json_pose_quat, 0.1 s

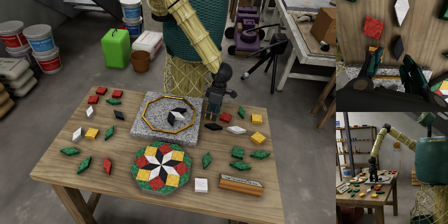R 675 -9 86, -1 -1 -100, 87 -49 0, 53. Base. Camera 1458 -282 852, -72 5 -69, 6 100 1
{"arm": {"position": [0.675, -0.009, 0.086], "rotation": [0.004, 0.862, 0.507, -0.006], "gripper": 0.053}, "base": [0.000, 0.000, 0.000]}

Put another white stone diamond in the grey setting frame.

{"arm": {"position": [0.697, 0.041, 0.080], "rotation": [0.004, 0.883, 0.468, -0.007]}}
